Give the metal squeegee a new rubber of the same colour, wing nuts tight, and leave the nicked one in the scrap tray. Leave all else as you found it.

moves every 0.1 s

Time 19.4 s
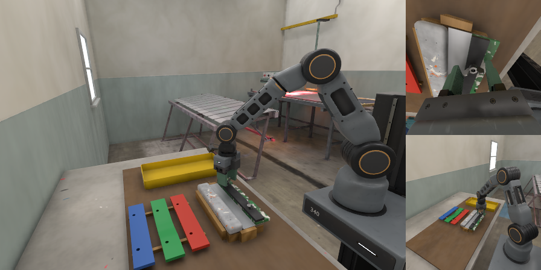C518 R520605432500600500570500571046e585503414

R500500500500501500495
R500500500500500500495
R500500500500500500495
hold
hold
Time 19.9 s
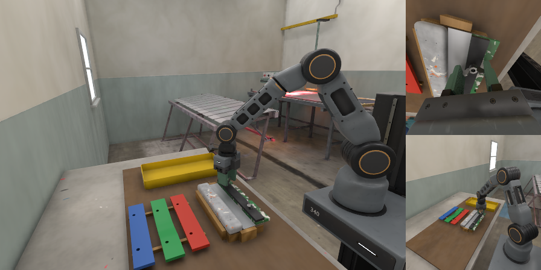C518 R520605432500600500571500570040e585503414

R500497500500500500495
R500494501
R501492507500502500500
R503492515500505500500
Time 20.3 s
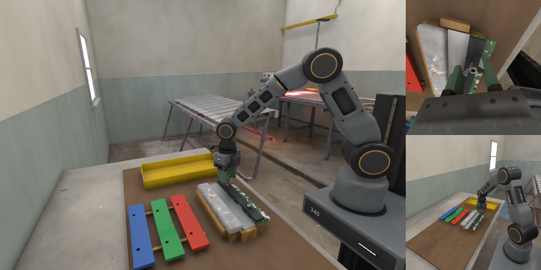C518 R521602434500600500573500569040e586502415

R507497527500510500500
R510502539500514500500
R512507545500516500500
R511512545500517500500
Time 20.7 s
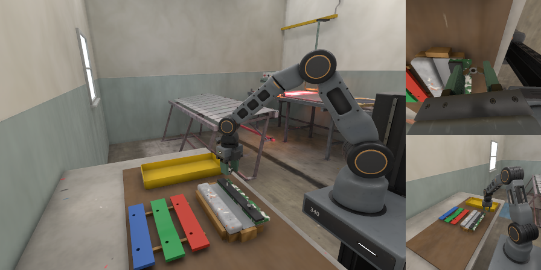C518 R525603448500600499584500555040e587503421

R508520534501515500500
R506528521501512500500
R503530510500509500500
R501526503500505500500
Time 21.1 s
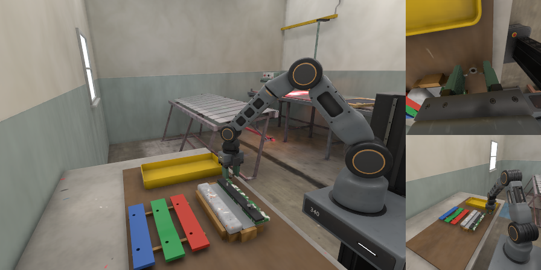C518 R527614459500600499593500538040e583508428

R500517500500502500500
R500509499500501500512
hold
hold
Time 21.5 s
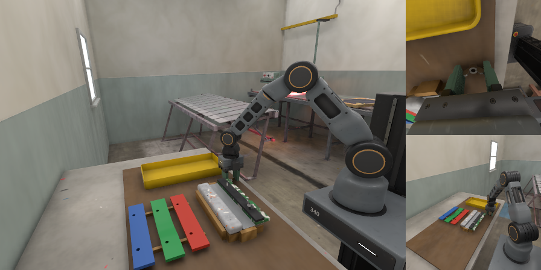C518 R527619459500600500594500535040e580510429

hold
hold
hold
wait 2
R500493500500501500500
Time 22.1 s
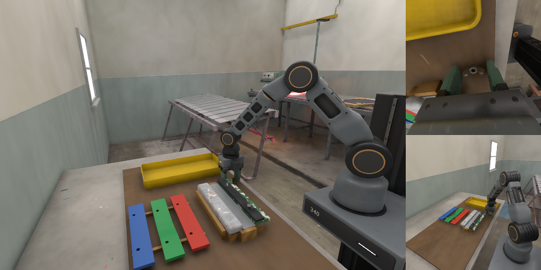C518 R527619459500600500593500535052e580510429

R500485500500502500500
R500473499500507500500
R500465496500513500500
R501467486500519500500
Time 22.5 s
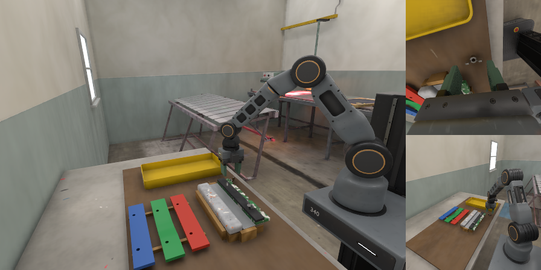C518 R527608458500600500597501525052e585506426

R503474474500523500500
R504486462500526499500
R505495453500529499500
R506499449500530500500
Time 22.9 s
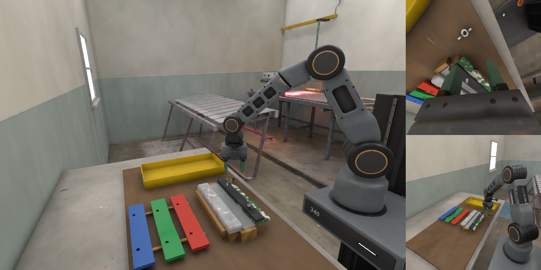C518 R529601443500600500599500486052e591500417

R506500448500529500500
R506500448500529500500
R505500447500530500500
R506500447500529500500
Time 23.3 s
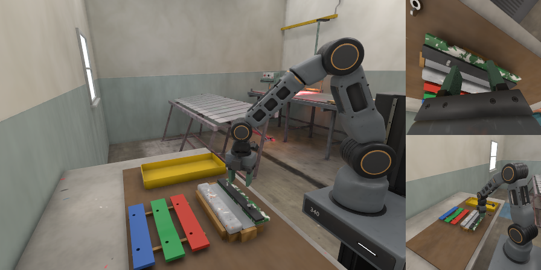C518 R531601420500600501583500444052e596497409

R505501448499529500500
R505503454499528500500
R504505462500526500500
R502508474500522500500
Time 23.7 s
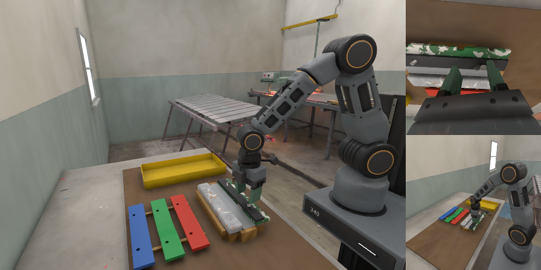C518 R534602400500600501553501415052e597496402

R501511486499517500500
R500510495499511500500
R500507499500507500500
hold
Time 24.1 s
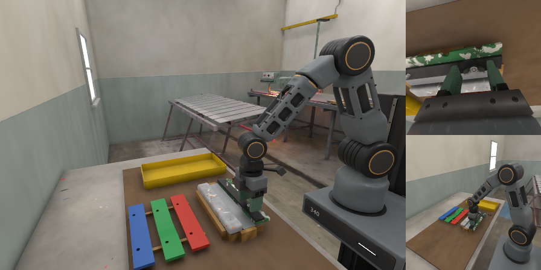C518 R534606396500600501536500407052e595497401

R500501500
hold
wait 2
R501500499499500500460
R501500499499500500460
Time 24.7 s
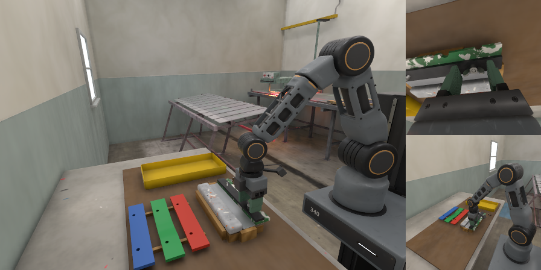C518 R534606396500600500536500407052e595497401

R500500500500500500460
hold
R500500500500500500460
R500500500500500500490
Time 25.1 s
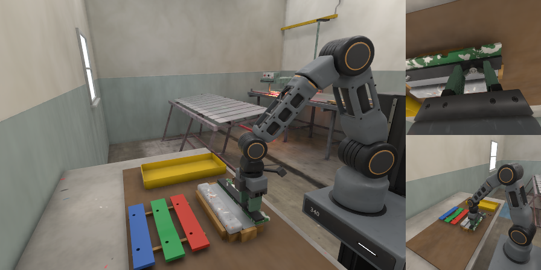C518 R534606396500600500536500407040e595497401

R500500500500496500490
R500500500500479500490
R500500500500460500500
R500500500500451500500
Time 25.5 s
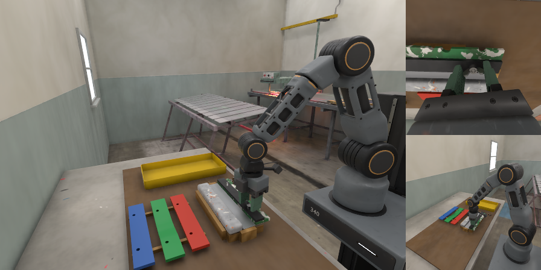C518 R534606396500600500563500422039e595497401

R500500500500449500500
R500500500500449500500
R500500500500449500500
R500500500500449500500
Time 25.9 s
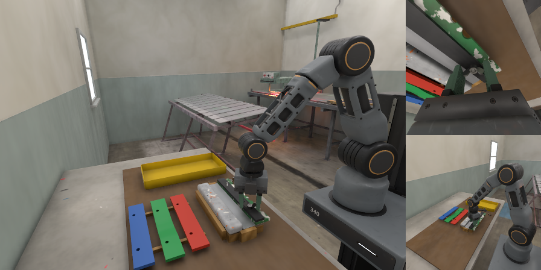C518 R534606396500600500599500488039e595497401

R500500500499453500512
R500500500500471500500
R501500500500490500500
hold
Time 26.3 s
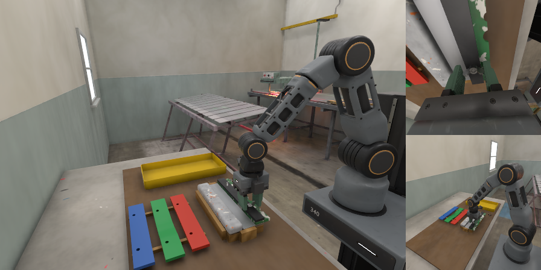C518 R534606396500600500595500532041e595497401

R500500500500500500500
hold
hold
hold
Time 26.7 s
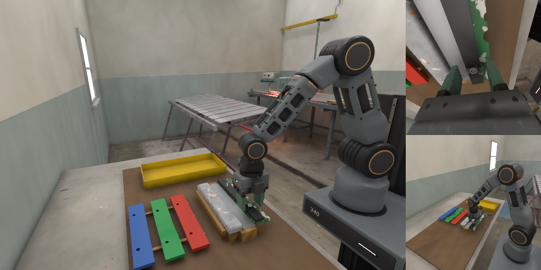C518 R534606396500600500595500533051e595497401

R500499500500521500500
R500498500500543500500
R500498500500550500500
R499499502500547500500
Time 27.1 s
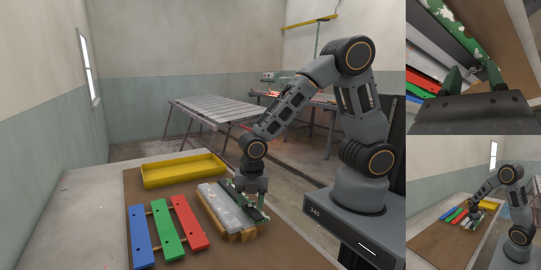C518 R534605396500600500599500483051e595497401

R495499516500529500500
R492499529500509500500
R493500527500499500500
R493500518500497500500
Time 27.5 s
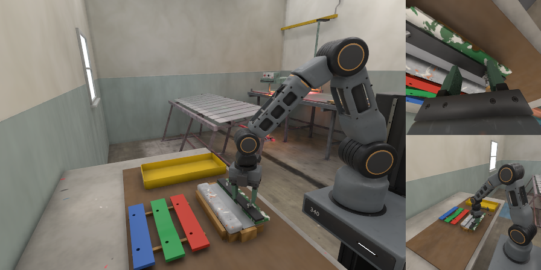C518 R532605405500600500591500459051e594498404

R484500506500497500500
R473500496500497500500
R475500487
R484500480501498501500
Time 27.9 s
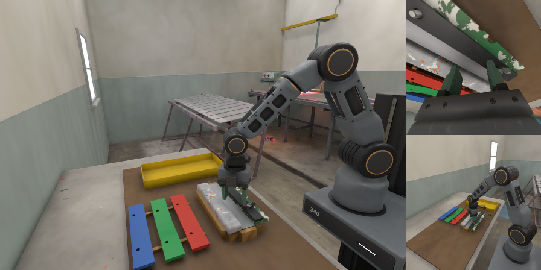C518 R523605403500600500593499463051e588500404

R495499473501498501500
R501500467500498500500
R504500472500498500500
R506500482500498500500
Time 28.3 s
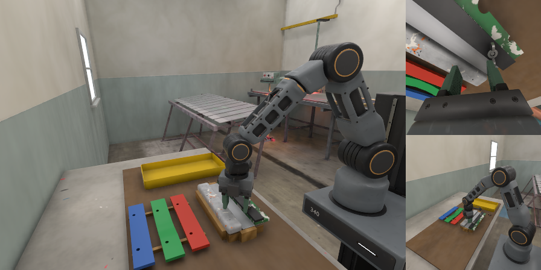C518 R523605391500600501594500466051e587501399

R516500495499498500500
R526500505499498500500
R525500513500498500500
R514499518500498500500
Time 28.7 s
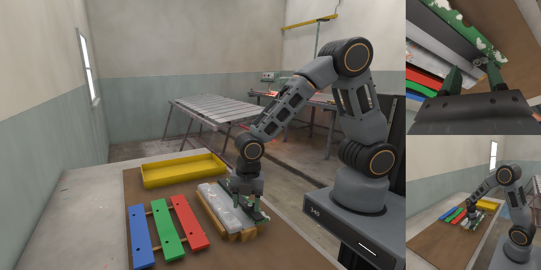C518 R531605394499600500595501469051e593498400

R503500527500498499500
R496500532500498499500
R494500526500498500500
R493500516500497500500
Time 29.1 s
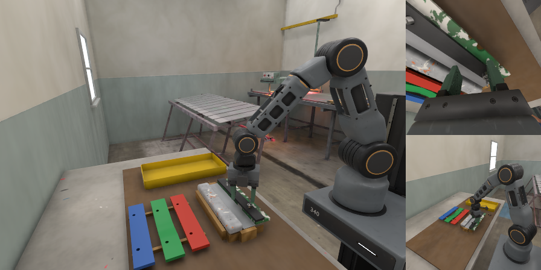C518 R530605405500600500596500472052e593498404

R484500503
R474500493500498500500
R476500485500498500500
R486500479501498501500
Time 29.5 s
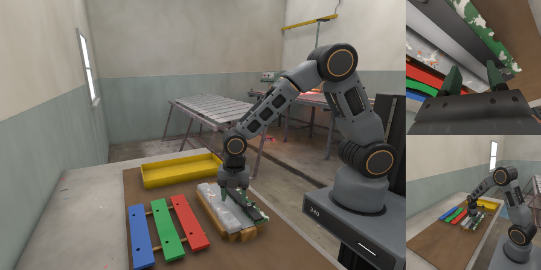C518 R522605402500600500597499476051e587501404

R498499472500498501500
R506500467500498500500
R508500473500498500500
R508500483500498500500
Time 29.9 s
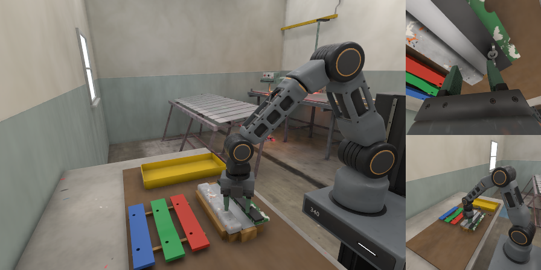C518 R523605391500600500598500479051e588501399

R516499496499498500500
R525499507499498500500
R523499516
R512500521500498499500
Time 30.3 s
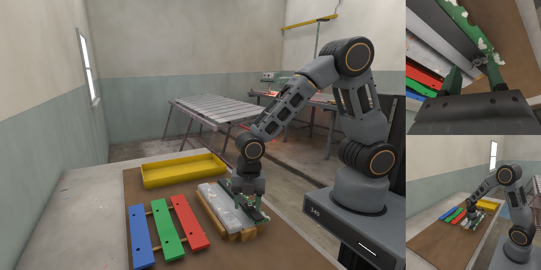C518 R531604392499600500598501481051e594498400

R499500527
R492500530500498500500
R491500525500498500500
R490500516501498500500
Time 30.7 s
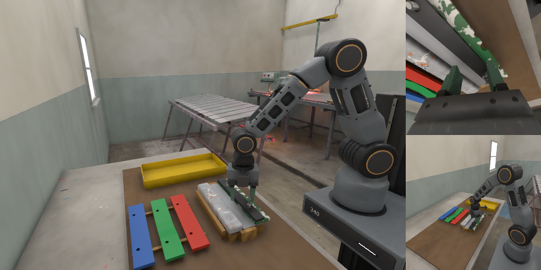C518 R529605404500600499599499485052e592498404

R483500501501497500500
R475500489
R479500482500498501500
R490500478500498501500
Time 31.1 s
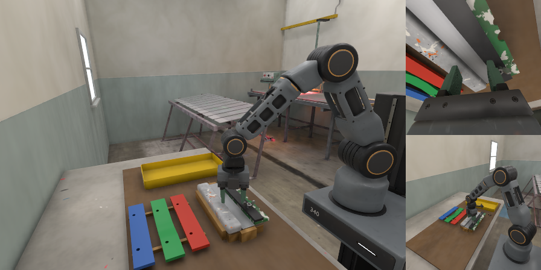C518 R521604400500600500599500489051e587501403

R503499472500498500500
R509499468500498500500
R511500474500498500500
R511500484
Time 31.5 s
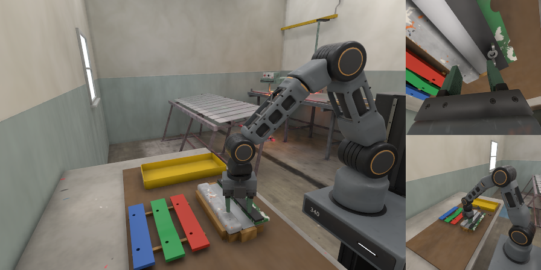C518 R524604389500600500600500492051e588500399

R517500499499498500500
R524500511499498500500
R520500519500498500500
R509500519500498499500
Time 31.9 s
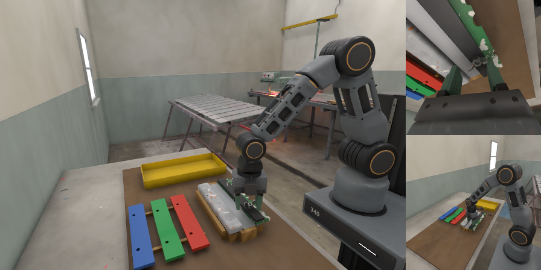C518 R532604393499600500600501495051e594497400

R503500512500499499500
R501500505
hold
hold
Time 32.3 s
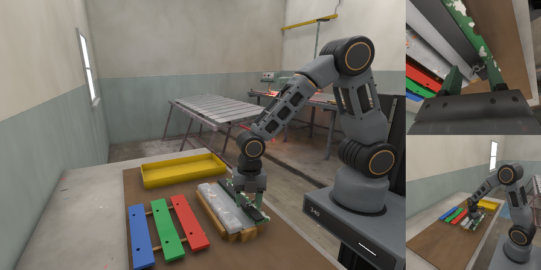C518 R532604395500600500600500496051e595497401

R492500514500499500500
R487499526500498500500
R486499525500498500500
R488500514500498500500
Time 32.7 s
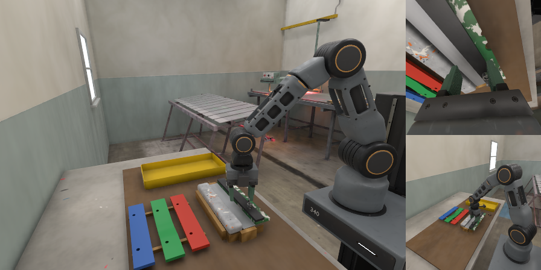C518 R528604404500600499600500498052e592498404

R483500498500498500500
R477500486501498500500
R482500479501498501500
R493500476500498501500
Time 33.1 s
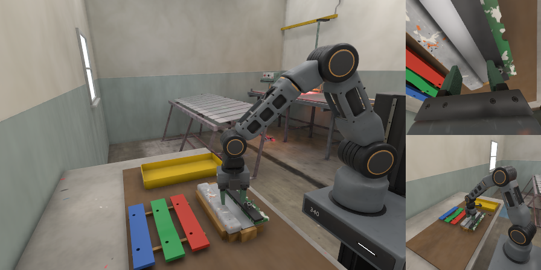C518 R521604398500600500600500502051e587501402

R506500473500498501500
R514500470500498500500
R514500476499498500500
R512499486499498500500
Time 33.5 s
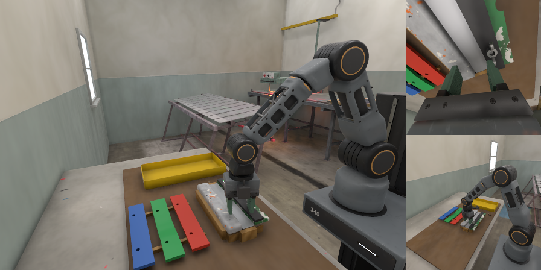C518 R525604387499600500600501505051e589500398

R516500502
R522500514
R520499522
R512499522
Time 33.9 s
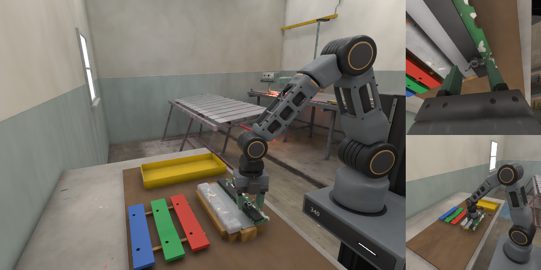C518 R533604392499600500600501505051e595497400

R505500513
hold
hold
hold
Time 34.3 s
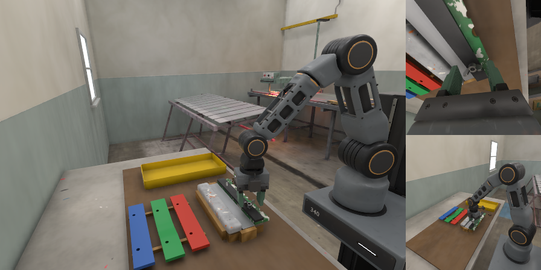C518 R534604396500600500600500505051e596497401

R500501501500494500500
R499501501500488500500
R499501500500487500500
R499501500500487500500
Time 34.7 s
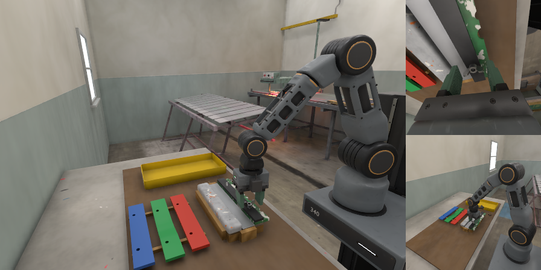C518 R534604396500600500598500521051e596497401

R500502500500486500500
R500502500500487500500
R500501500500492500500
hold
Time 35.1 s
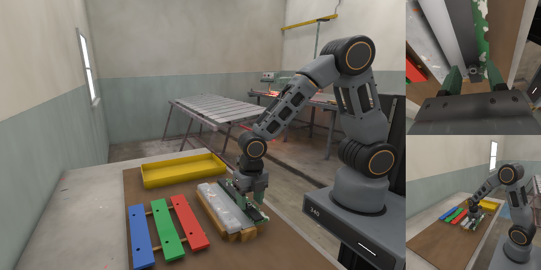C518 R534605396500600500593500536051e595497401

hold
R499499500500501500495
hold
R500500500
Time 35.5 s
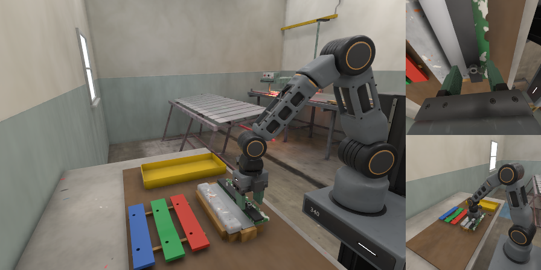C518 R534605396500600500593500535047e595497401

hold
R500500500500500500495
hold
R500500500500500500495
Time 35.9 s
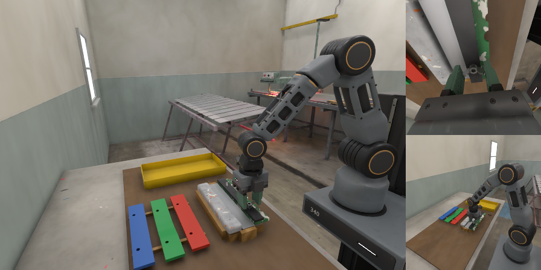C518 R534605396500600500593500535040e595497401

hold
hold
R500497500
R501494500500500500495
R506492497
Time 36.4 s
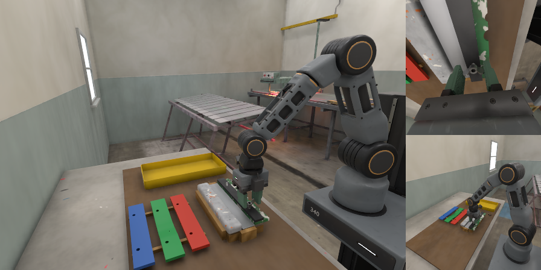C518 R534604396500600500593500535040e596497401

R512493492
R524497484
R534502477
R539506474
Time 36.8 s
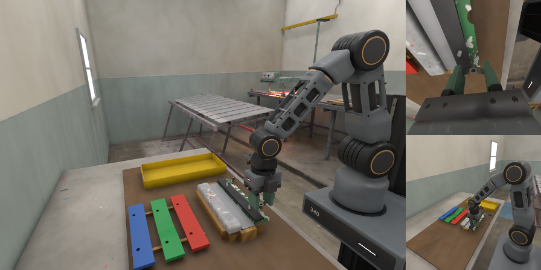C518 R544602389500600500594500535040e604494400

R538511474
R529520480
R519528488
R509530494
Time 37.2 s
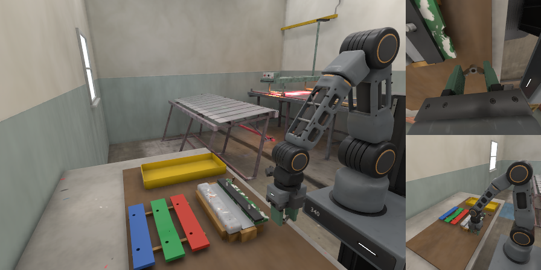C518 R556609381500600500593500536040e606494397

R503526498
R501517500
R500509501500500500512
hold
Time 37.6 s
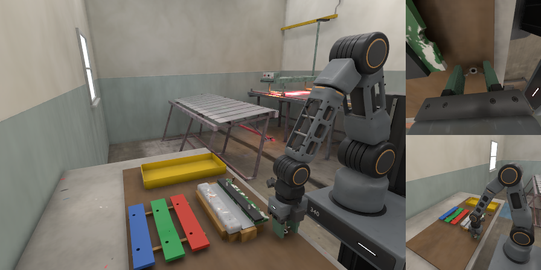C518 R557618380500600500594500535040e598496395

hold
hold
R500500500
hold
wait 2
